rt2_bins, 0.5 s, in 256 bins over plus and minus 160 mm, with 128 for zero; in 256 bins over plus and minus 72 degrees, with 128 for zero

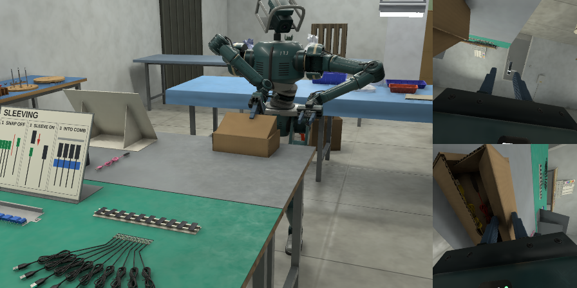R 481 11 931, 81 -2 -59, 59 -2 81, 29. L 500 255 947, 97 -2 -23, 3 100 3, 36. Base. Camera 2332 595 1436, -88 -37 -31, -38 93 -2

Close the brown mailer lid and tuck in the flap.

0 116 129 123 129 163 129 109 128 128 128 128 128 128 172 128 128 128
